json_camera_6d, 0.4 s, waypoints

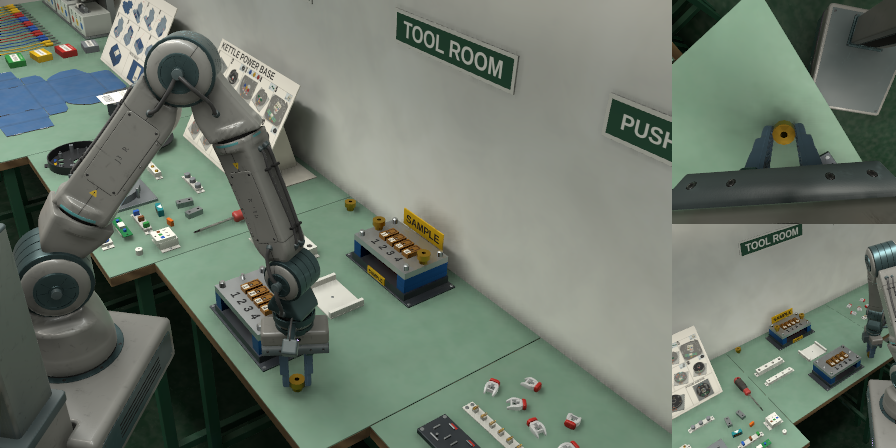R -68 267 1296, 0 85 53, -100 4 -5, 27. Base. Camera 943, 0 -85 -53
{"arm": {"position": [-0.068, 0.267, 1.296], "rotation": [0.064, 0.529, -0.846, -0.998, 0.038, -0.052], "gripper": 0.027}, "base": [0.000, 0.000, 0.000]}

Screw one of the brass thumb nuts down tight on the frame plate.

{"arm": {"position": [-0.069, 0.250, 1.291], "rotation": [0.081, 0.528, -0.845, -0.997, 0.047, -0.066], "gripper": 0.000}, "base": [0.000, 0.000, 0.000]}
